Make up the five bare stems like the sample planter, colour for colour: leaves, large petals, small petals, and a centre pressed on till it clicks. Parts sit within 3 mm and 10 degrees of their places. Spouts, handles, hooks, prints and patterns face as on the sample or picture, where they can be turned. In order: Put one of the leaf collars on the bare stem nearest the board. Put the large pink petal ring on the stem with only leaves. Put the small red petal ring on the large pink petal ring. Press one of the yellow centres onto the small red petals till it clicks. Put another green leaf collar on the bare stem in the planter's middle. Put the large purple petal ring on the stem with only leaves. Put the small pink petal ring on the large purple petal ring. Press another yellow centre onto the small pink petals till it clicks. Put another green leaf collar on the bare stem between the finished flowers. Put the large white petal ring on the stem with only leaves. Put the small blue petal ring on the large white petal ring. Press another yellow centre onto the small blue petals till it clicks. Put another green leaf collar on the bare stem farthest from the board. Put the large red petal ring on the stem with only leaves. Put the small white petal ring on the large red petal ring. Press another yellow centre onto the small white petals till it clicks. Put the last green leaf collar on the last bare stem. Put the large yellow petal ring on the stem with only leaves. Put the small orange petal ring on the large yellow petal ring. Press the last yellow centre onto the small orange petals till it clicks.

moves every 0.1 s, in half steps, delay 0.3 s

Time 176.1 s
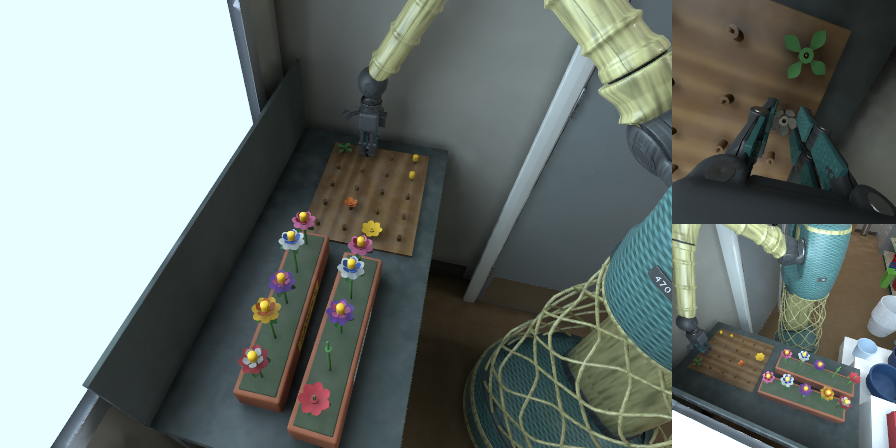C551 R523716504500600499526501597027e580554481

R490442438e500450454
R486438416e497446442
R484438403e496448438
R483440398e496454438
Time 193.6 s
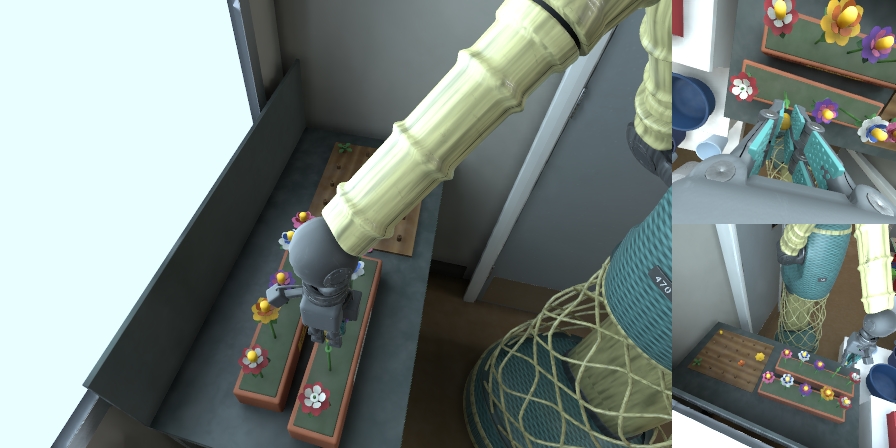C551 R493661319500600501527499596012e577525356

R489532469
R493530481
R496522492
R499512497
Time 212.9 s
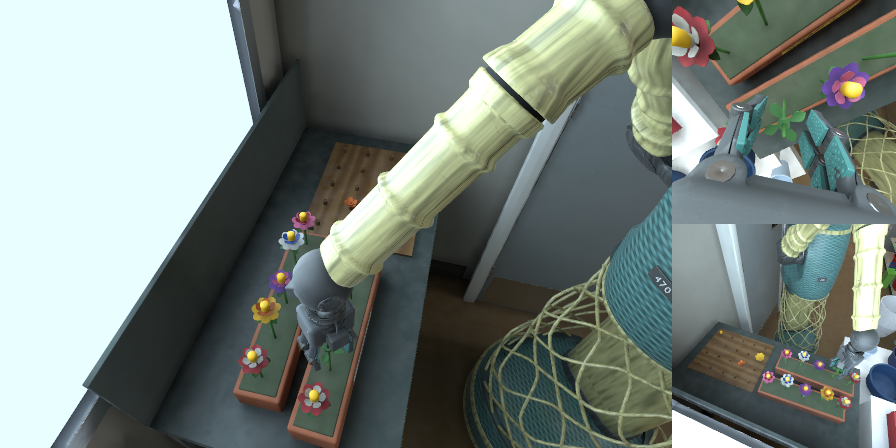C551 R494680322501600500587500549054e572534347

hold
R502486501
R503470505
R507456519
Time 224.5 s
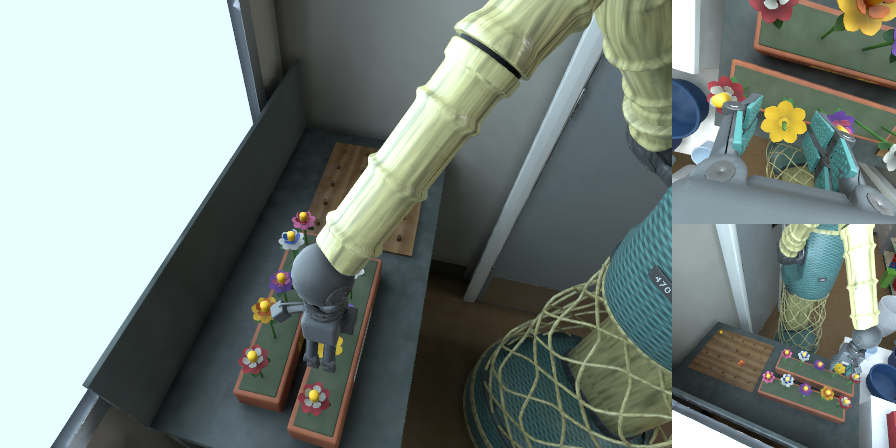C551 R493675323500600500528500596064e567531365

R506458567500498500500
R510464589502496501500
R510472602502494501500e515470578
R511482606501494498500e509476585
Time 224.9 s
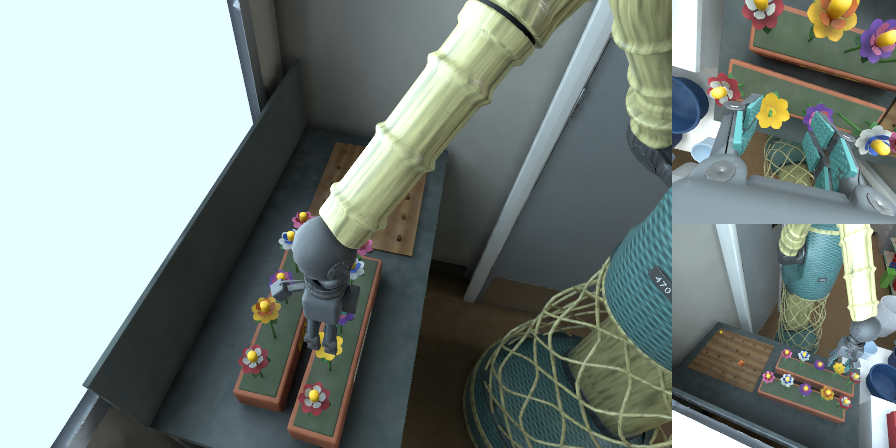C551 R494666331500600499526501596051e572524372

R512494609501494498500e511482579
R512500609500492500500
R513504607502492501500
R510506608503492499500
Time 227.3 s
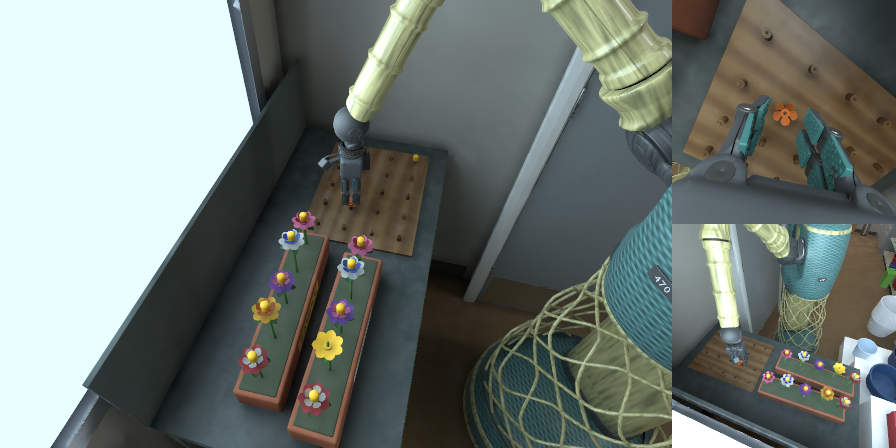C551 R507709446501600500497500600046e565544452

hold
R501500498
hold
hold
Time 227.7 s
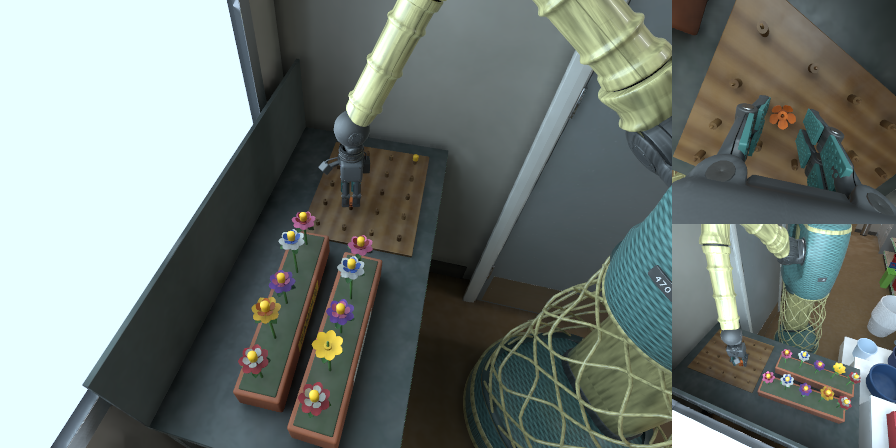C551 R507711447500600501496499600046e563546452

R501498498
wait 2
R503512497
R505524497497500501500
R503526499
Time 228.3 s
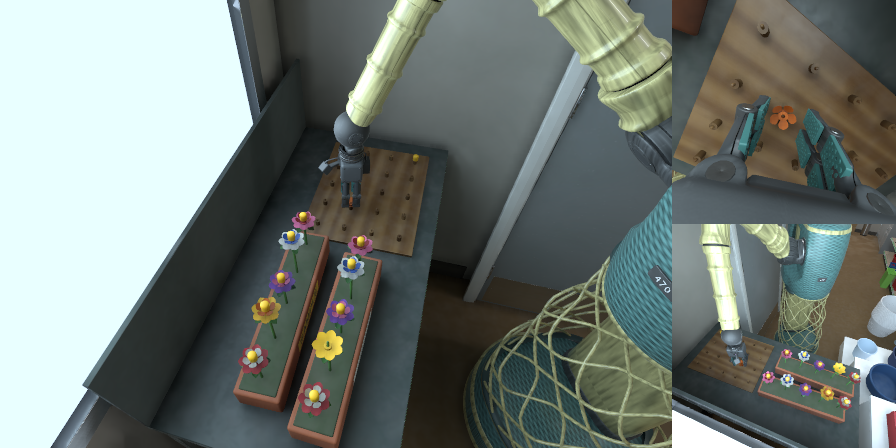C551 R507711447500600501496499600046e563546452

R500520500
R501510498
hold
hold
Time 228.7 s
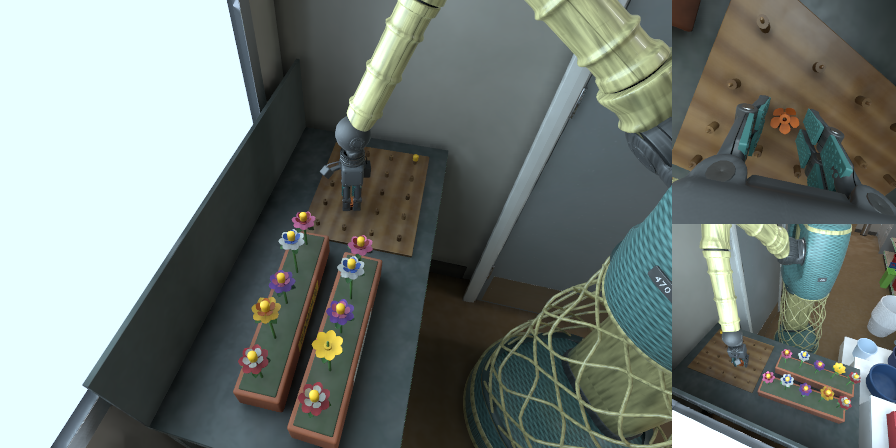C551 R507715446500600500496500600046e561549453

R500498500500500500478
hold
hold
hold
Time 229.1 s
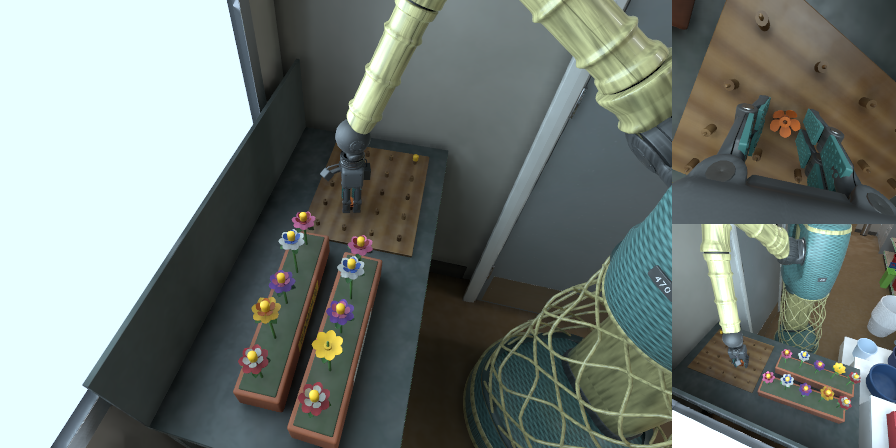C551 R508717446500600500496500600046e560550453

hold
hold
hold
R501488498
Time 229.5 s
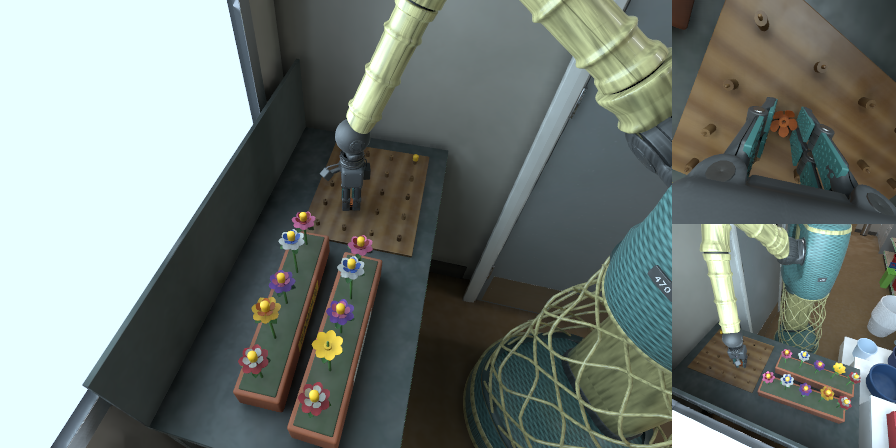C551 R507717446500600499496501600029e560550453

R501474496
R500452485500502500500
R500432473
R496418453500504500500
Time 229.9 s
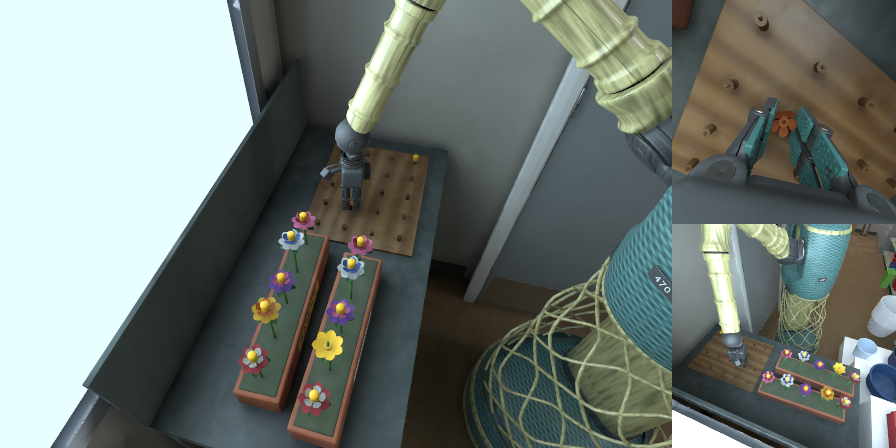C551 R507716446500600499496501600027e561549453

R493414435501506498500
R491420422501506498500
R489426415500506500500
R489432413500508500500
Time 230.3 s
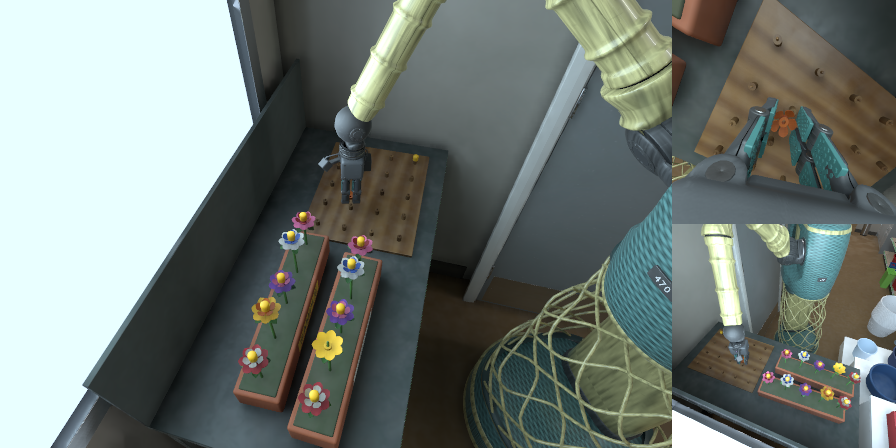C551 R507702440499600499498501600027e567539449

R489436409498508499500e518464449
R488440404498506499500e515470450
R486444403500508500500e513472443
R487448400500508500500e511474438
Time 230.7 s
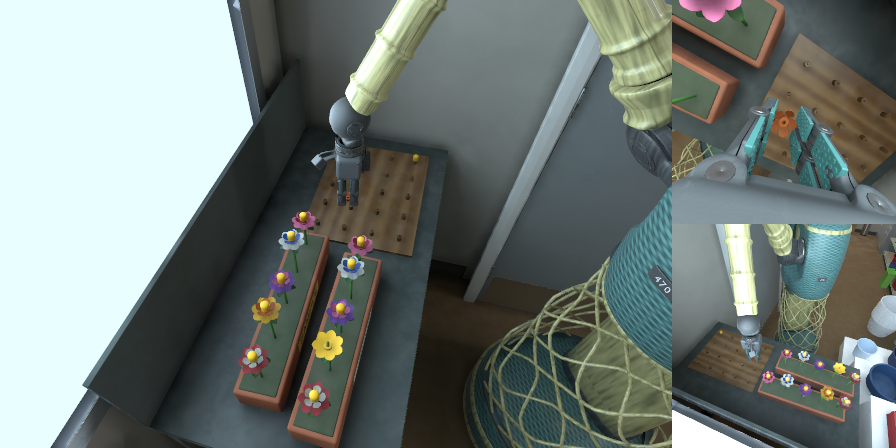C551 R504686422499600500504500600027e571528435

R488452398498508499500
R488454398498508499500
R486458397498508499500
R486464395500508500500
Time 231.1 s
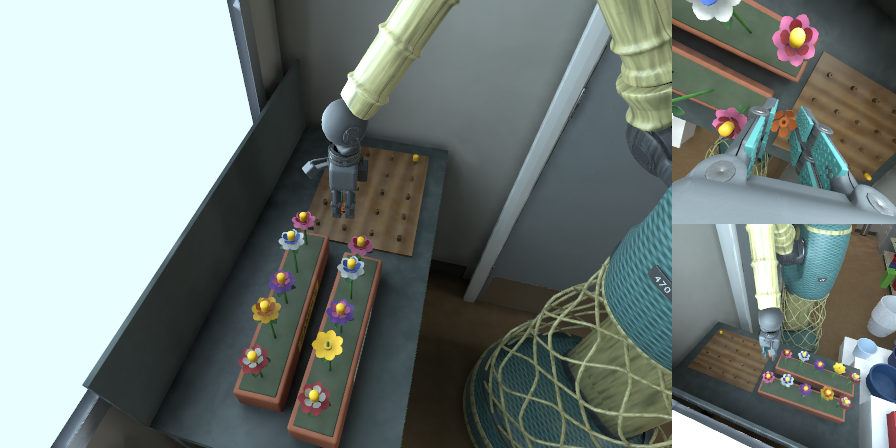C551 R501673401500600500510500600027e575521422

R487468393500508500500
R488472391498508499500
R486476391497508501500e498502439
R486482391497508501500
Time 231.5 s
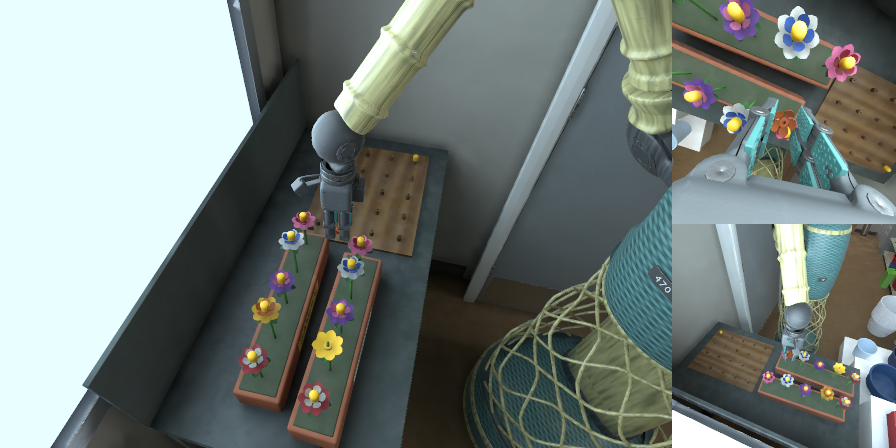C551 R498664378500600500516500599027e576518406

R486486391498506499500
R486492395500506500500
R488498404499506502500
R490504419
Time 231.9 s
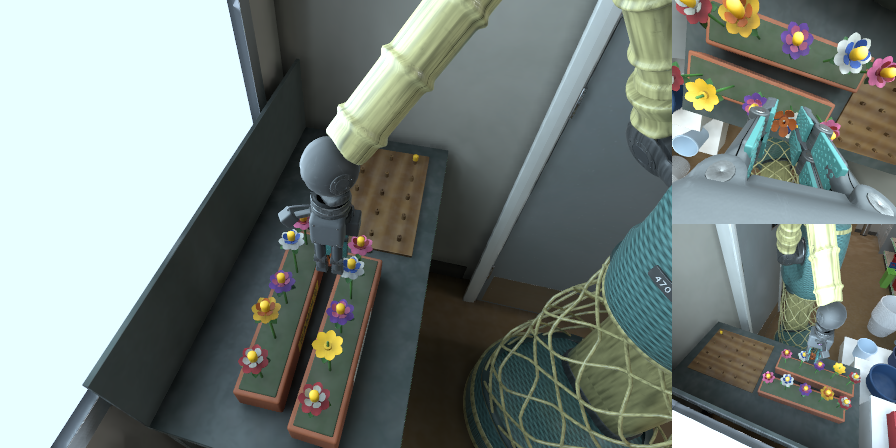C551 R495659354500600500522500598027e576518390

R491510434498502499500
R493516448498504499500
R493518456
R496518472
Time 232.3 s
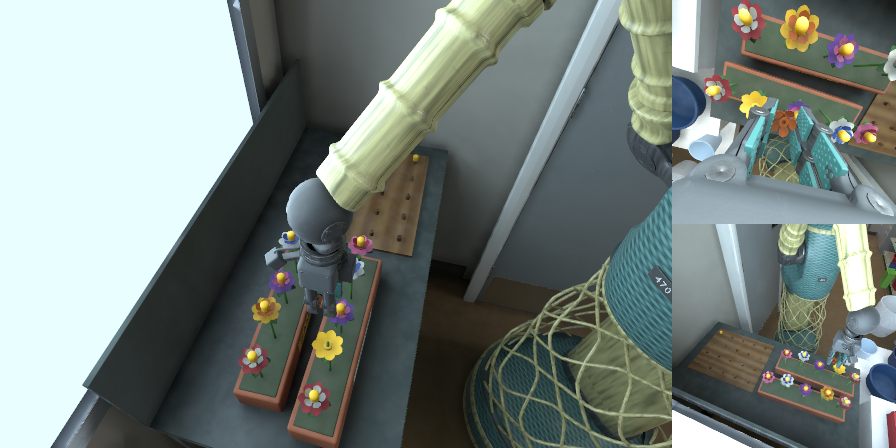C551 R492658333500600500526500597027e574521375

R498516485
R499510496
hold
hold
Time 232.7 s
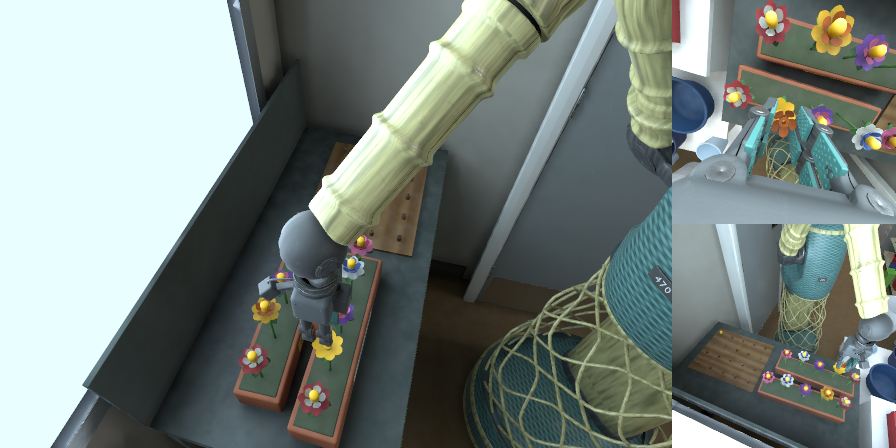C551 R491663323500600500527500596027e571526368

hold
hold
hold
hold
R501500503
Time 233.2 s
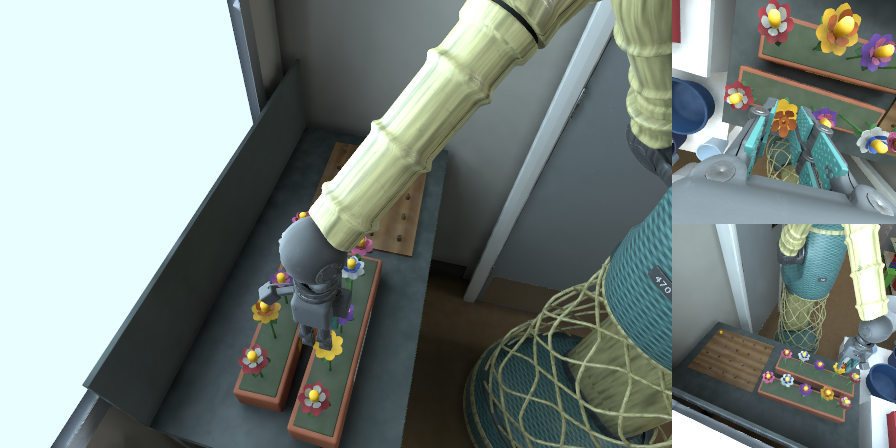C551 R491663323500600499527501596027e571526367

hold
R500500500
hold
hold
R505502497
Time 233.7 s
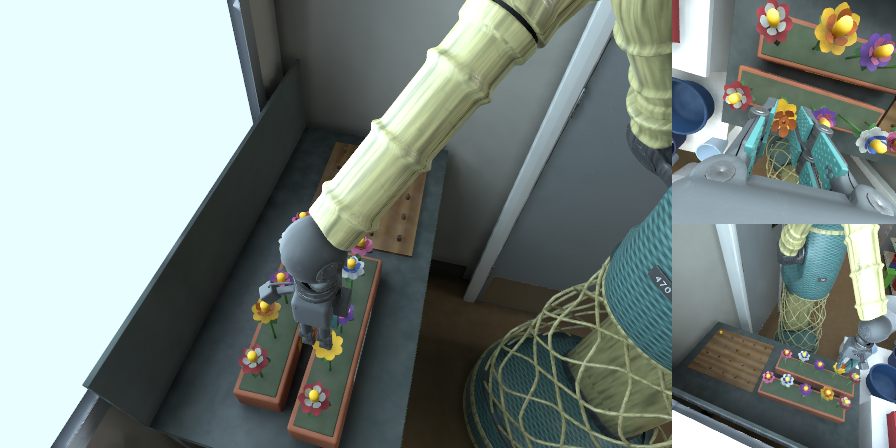C551 R491664324500600499527501596027e571526368

R509506497500502500500
R512510495
R512510495500502500500e499502497
R508514496e496504499
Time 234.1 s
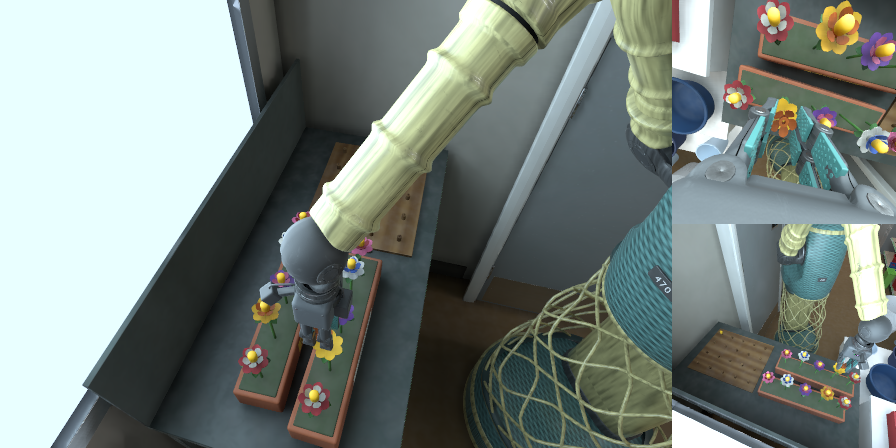C551 R491664323500600499528500596027e571526367

R503516499e494506498
R502520501e491508495
R502522501e491510495
R500514500e495506496
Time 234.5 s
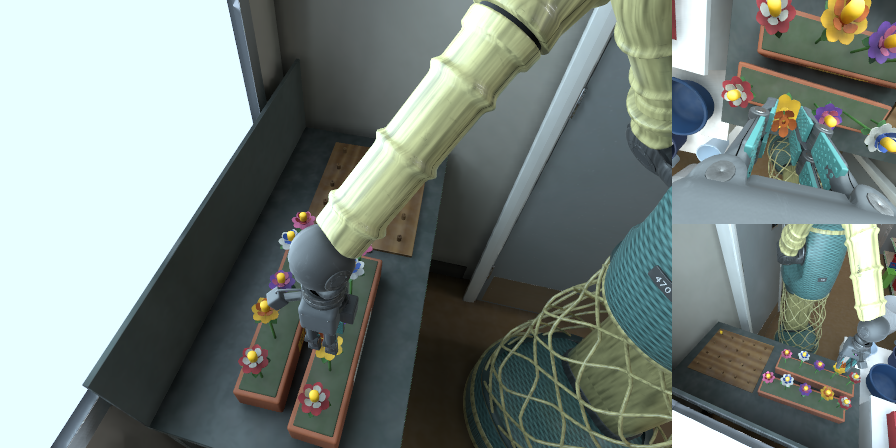C551 R493667322500600499529501596027e570527366

Re498502499
hold
hold
R501506498
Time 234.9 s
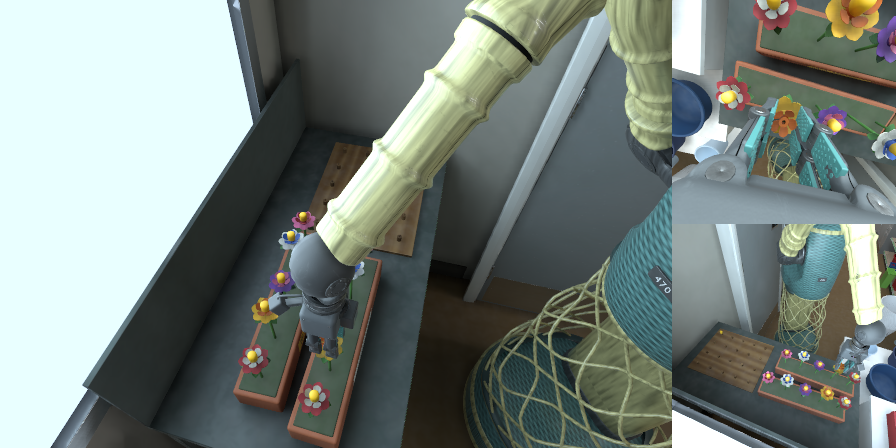C551 R493670322500600499529500596027e569528366

R501514498
R500514500
R500510500
R500506500500500500510
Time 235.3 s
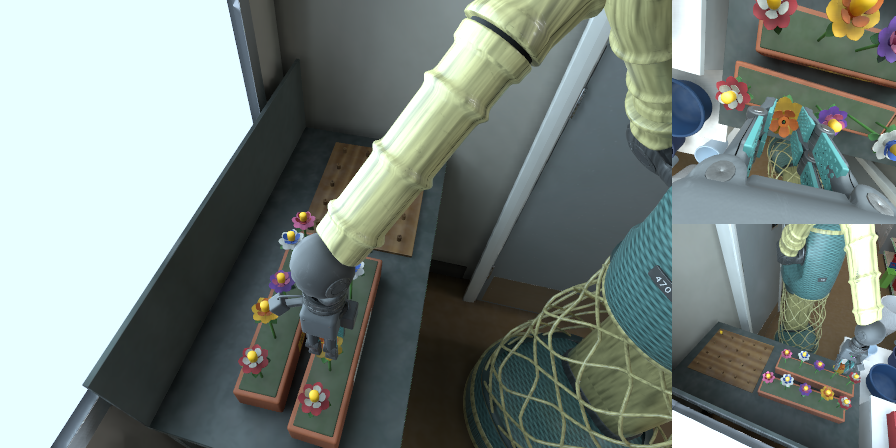C551 R493671322500600499529500596031e569529365

R500502500500500500514
hold
hold
hold
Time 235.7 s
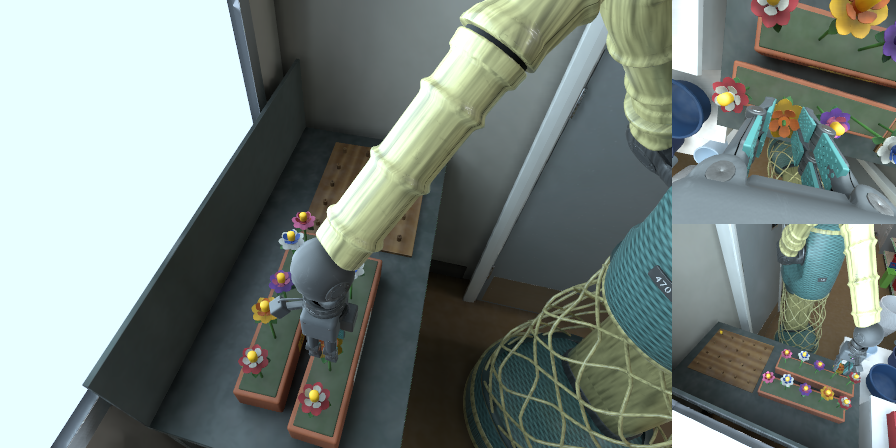C551 R493673322500600499529500596045e568530365

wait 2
R502484501
R505468506
R510460522500502500500
R516460543500502500481
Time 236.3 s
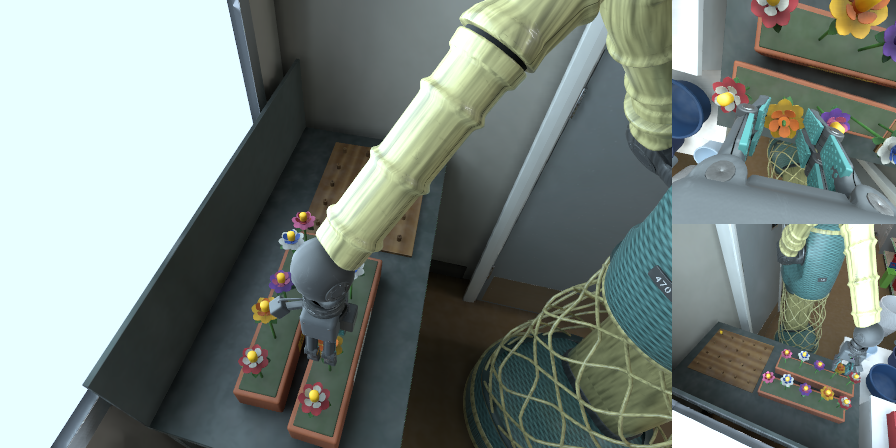C551 R493673322500600499529501596046e568530365

R525468568500504500500
R535476588500506500500
R538486600500506500500e528464565
R541494605502506501500e525470567
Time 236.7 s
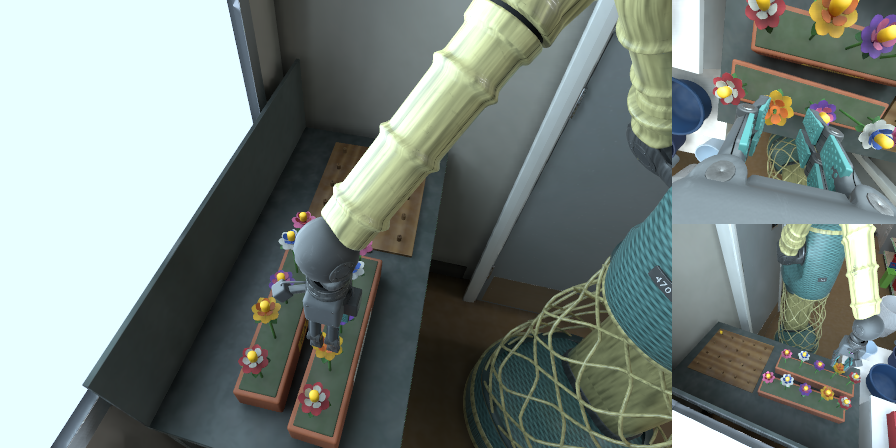C551 R495666327500600499530501596041e572524369

R539502604503508499500e525474560
R539506604501508498500e525478556
R541508605501508498500e523480555
R541510605502508501500e521482555
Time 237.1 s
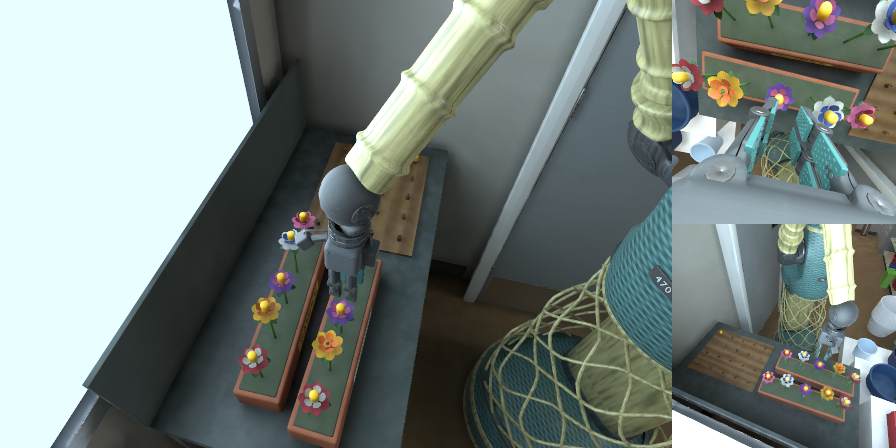C551 R504662351499600500535501594027e580515386

R539512604502510501500e519486552
R539514602501510498500
R539516602501510498500
R539518604503510499500
